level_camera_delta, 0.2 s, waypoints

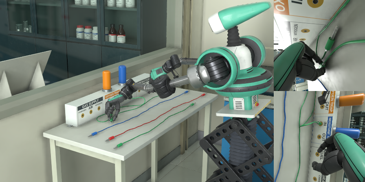R 112 669 2353, -6 76 65, -98 9 -20, 16, tips 15 25 124, 15 69 125, 6 44 74, -10 40 66, -21 39 59. L -143 780 2060, -5 77 -64, 100 1 -6, 1, tips 15 -35 125, 16 -58 127, 6 -43 73, -10 -40 65, -21 -39 58. Base. Camera 1574, 0 29 96, 100 0 0

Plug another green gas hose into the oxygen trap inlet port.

R500500500500500500501t500500500i500500500m500500500r500500500l499500499 L501500500500501499499t502482494i504521492m500500497r500500497l501500498 B500500500
